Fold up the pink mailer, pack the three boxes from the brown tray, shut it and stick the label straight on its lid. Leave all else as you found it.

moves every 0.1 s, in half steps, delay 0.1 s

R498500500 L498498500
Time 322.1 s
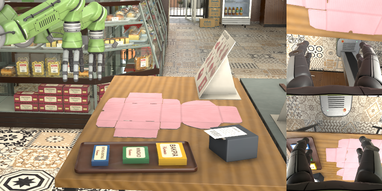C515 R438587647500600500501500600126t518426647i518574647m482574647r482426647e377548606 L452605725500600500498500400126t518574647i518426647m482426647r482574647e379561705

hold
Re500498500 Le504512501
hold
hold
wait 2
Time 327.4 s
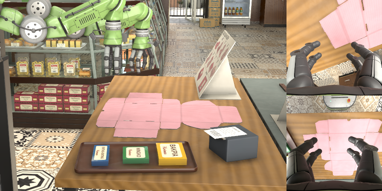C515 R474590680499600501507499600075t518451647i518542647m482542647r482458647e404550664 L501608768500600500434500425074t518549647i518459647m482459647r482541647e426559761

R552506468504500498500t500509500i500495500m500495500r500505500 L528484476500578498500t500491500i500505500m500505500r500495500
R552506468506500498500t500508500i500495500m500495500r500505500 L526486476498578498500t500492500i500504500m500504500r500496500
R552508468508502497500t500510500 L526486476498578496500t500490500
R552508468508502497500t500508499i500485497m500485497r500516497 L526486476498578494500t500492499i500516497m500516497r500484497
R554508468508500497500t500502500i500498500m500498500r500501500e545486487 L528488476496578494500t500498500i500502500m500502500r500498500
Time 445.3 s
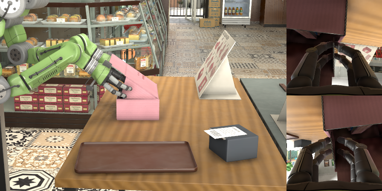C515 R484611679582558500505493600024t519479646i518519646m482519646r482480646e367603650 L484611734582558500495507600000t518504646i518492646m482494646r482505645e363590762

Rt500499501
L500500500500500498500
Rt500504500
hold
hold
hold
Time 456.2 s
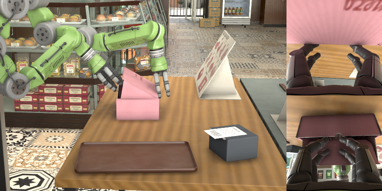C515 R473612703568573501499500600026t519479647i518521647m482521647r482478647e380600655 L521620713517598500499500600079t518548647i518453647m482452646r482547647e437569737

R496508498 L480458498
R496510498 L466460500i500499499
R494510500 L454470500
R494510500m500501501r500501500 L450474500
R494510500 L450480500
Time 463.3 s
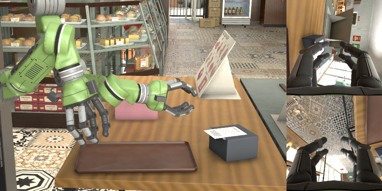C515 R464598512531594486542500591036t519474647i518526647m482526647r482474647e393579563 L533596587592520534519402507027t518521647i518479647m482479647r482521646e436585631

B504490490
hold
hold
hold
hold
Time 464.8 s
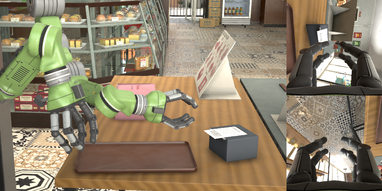C515 R461598506531594485544500590036t519474647i518526647m482526647r482474647e392579559 L536605580593521531520402506027t518521647i518479647m482479647r482521647e438586626

L535570516
L538556517498500501500
L539534516
L539518516
L537510515
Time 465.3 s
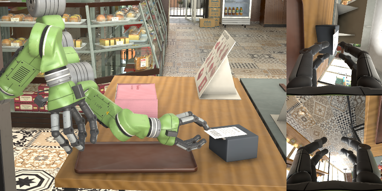C515 R461598506531594485544500590036t519474647i518526647m482526647r482474647e392579559 L546620584593521532520402507027t518521647i518479647m482479647r482521647e445584624

L534506514
L521500510
L507498505
hold
hold
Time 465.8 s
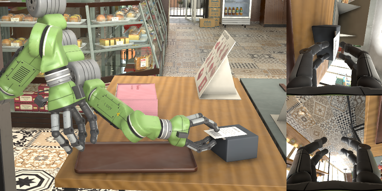C515 R461598506531594485544500590036t519474647i518526647m482526647r482474647e392579559 L552622586593521531520402507027t518521647i518479647m482479647r482521647e448583623

hold
hold
hold
L499496503
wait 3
Lt500494500i500505500m500505500r500495500
hold
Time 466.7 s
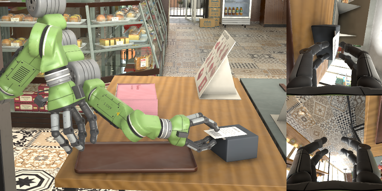C515 R461598506531594485544500590036t519474647i518526647m482526647r482474647e392579559 L552621586593521531520402507025t518520647i518479647m482480647r482520647e448583623

Lt500494500i500505500m500505500r500495500
Lt500494500i500505500m500505500r500495500
Lt500494500i500505500m500505500r500495500
Lt500494500i500505500m500505500r500495500
Lt500494500i500505500m500505500r500495500
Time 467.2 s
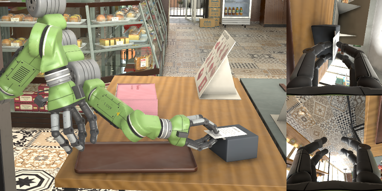C515 R461598506531594485544500590036t519474647i518526647m482526647r482474647e392579559 L552621586593521531520402507007t518510647i518487647m482488647r482512647e448583623

Lt500494500i500505500m500505500r500495500
Li500505500m500505500r500495500
Lt500499500i500505500m500505500r500495500
Lt500493496i500509496m500509496r500492496
Lt500479488i500527484m500527484r500473484
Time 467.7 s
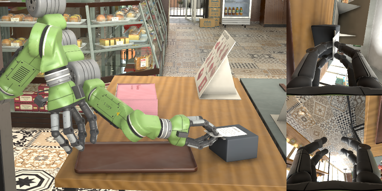C515 R461598506531594485544500590036t519474647i518526647m482526647r482474647e392579559 L552621586593521531520402507000t518506647i518493647m482493647r482507647e448583623

Lt500468477i500541467m500541467r500460467
Lt500465474i500544462m500544461r500457462
Lr500458464
R496498506 L494492501i500543463m500543462r500459465
R495500513 L494476501t500467476r500459466
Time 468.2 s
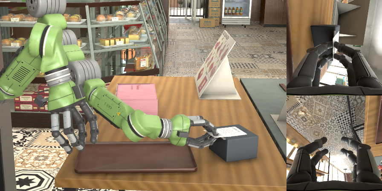C515 R461598507531594485544500590036t519474647i518526647m482526647r482474647e392579560 L553621586593521532520402507000t518503645i518494646m482495646r482504645e448583624

R496500520 L486458498
R496500524 L479446497
R496500524 L470442495
R497502521 L464440491500502500500
R497502521 L450446489500508500500
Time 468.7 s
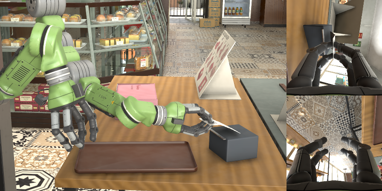C515 R460599512531594484544500590036t519474647i518526647m482526647r482474647e390580563 L546608584593521530520402507000t518503645i518494646m482495645r482504645e443584627

R495502522 L435454490501516502500
R495502522 L422466492500524504500
R495502522 L418474492500530504500
R497500521 L416482493500534504500
R497502521 L416484493500534504500
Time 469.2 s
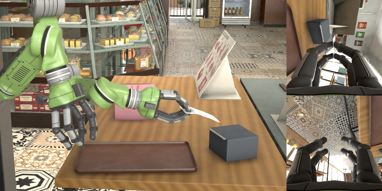C515 R460600517531594485544500590036t519474647i518526647m482526647r482474647e388582566 L526599580596525508525403501000t518503645i518494646m482495645r482504645e428591642

R497502521 L418484492500534504500
R497502521 L418484492500534504500
R497502521 L417484490498534505500
R495502522 L417484490498534505500i500544462m500543463
R497500517 L436488492500526504500
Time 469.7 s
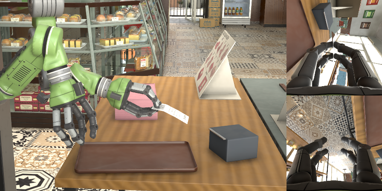C515 R459600522531594484544500590036t519474647i518526647m482526647r482474647e386583568 L504595577593530478529405493000t518503645i518494646m482495645r482504645e416593659

R497500508 L468494498
hold
L500502500
hold
hold
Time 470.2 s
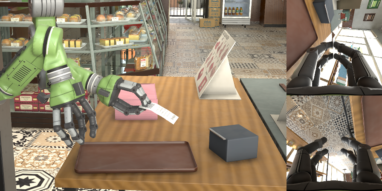C515 R459601523531594485544500590036t519474647i518526647m482526647r482474647e386583569 L500595576591531474530405491000t518503645i518494646m482495645r482504645e415593662

R497496504
R497496504
R497496504 Lt500468477r500460467
hold
hold
hold
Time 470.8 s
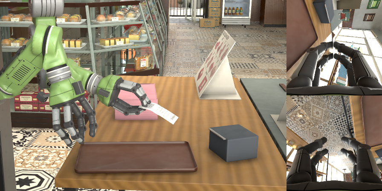C515 R459600523531594485544500590036t519474647i518526647m482526647r482474647e386583569 L500595576591531474530405491000t518503645i518494646m482495645r482504645e415593662

B499502501
B494508504
B488516509
B481525515
B475533520
B470540523
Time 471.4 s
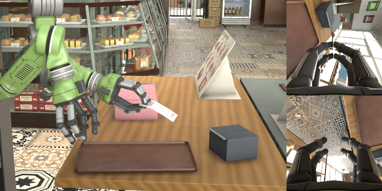C515 R461601535531594486541500591036t519474647i518526647m482526647r482474647e386583582 L500595589592531477530405492000t518503645i518494646m482495645r482504645e411593676

B466545526
Li500544461r500460468 B462550529
B459553532
B458554533
B458554533
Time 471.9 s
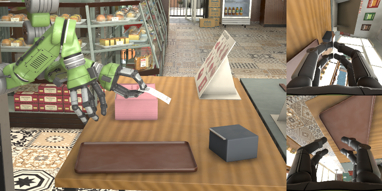C515 R463600577532594489532500595036t519474647i518526647m482526647r482474647e384583616 L497595635594531487531405496000t518503645i518494645m482495645r482504645e399593713

B459553532
B461551530
R499500498 B464547528
B468542525
B473535521
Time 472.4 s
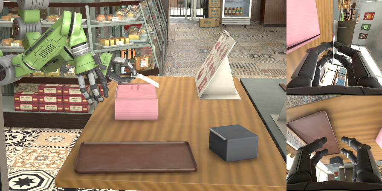C515 R462600621534594492521501598036t519474647i518526647m482526647r482474647e379583649 L489595683595531497531405499000t518503645i518494645m482495645r482504645e383593747

B479528516
B485521512
B491512507
hold
hold
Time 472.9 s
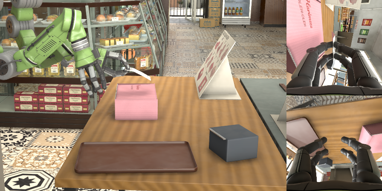C515 R459600640534594494516501599036t519474647i518526647m482526647r482474647e376583661 L483594703595531501531405501000t518503645i518494645m482495645r482504645e377593759

hold
hold
hold
Li500545460
hold
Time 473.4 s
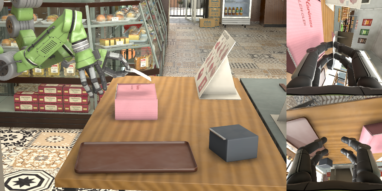C515 R460600639534594494516500599036t519474647i518526647m482526647r482474647e376583661 L484595701595531502531405500000t518503645i518494645m482495645r482504645e377593759

hold
hold
hold
R529496530501498504500 L500512502500500502500
R559494561501494506500 L500524502499500506500
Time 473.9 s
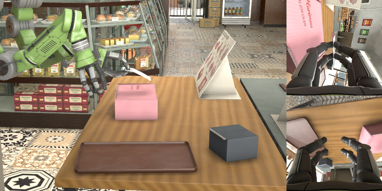C515 R460600639534594494516500599036t519474647i518526647m482526647r482474647e378582661 L484595701595531502531405500000t518503645i518494645m482495645r482504645e377593759

R573494575499492508500 L503530504499500506500
R575496575499492508500 L505530503499500506500
R573494575501494508500 L502528502501502506500
R571494573501494508500 L498524500501502504500
R571494573501492508500 L496520501
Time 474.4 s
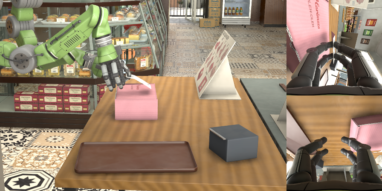C515 R480599658526597496510501599036t519474647i518526647m482526647r482474647e398575665 L485603702593536501536407500000t518503645i518494645m482495645r482504645e377593759

R573494573501492506500 L494516503498500502500t500469477i500545459m500543462r500460469
R573494575501492506500 L496512503
R573494575501494506500 L496512501
R573494573501494506500 L496510501
R571496573503492506500 L494510501
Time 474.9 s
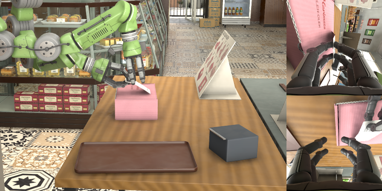C515 R499599678518598498504501600036t519474647i518526647m482526647r482474647e418563673 L484607702593538501538407501000t518503645i518494645m482495645r482504645e376594760

R558510578503494506500 L494508499
R538526583503496504500 L494508499
R511546581 L494508499
R494558572 L494508501
R489556544
